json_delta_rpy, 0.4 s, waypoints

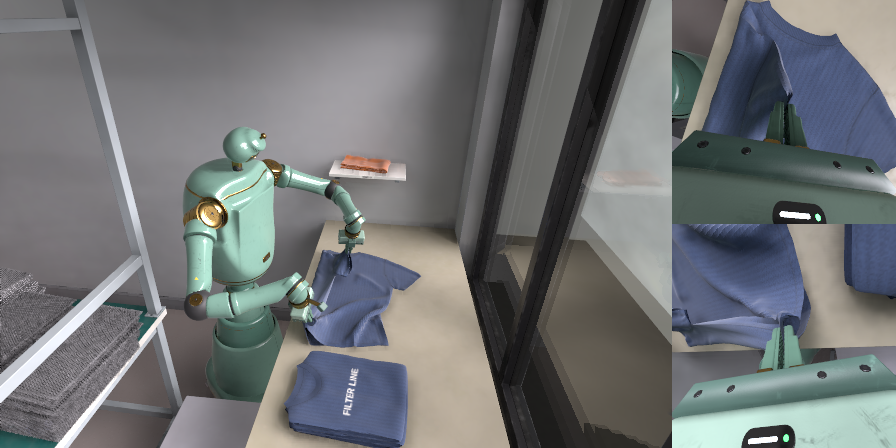R 448 -247 927, 5 41 -91, 10 -91 -40, 4. L 435 244 916, -21 29 -93, 91 40 -7, 4. Base. Camera 896 -1243 1877, -29 83 -47, 94 33 1

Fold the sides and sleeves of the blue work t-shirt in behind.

{"right": {"position": {"x": 6.1, "y": 3.6, "z": 41.0}, "rotation": {"roll": 3.2, "pitch": 0.6, "yaw": 0.0}, "grip": 0.05}, "left": {"position": {"x": -5.4, "y": 3.4, "z": 27.5}, "rotation": {"roll": -4.6, "pitch": 2.1, "yaw": -7.7}, "grip": 0.05}}
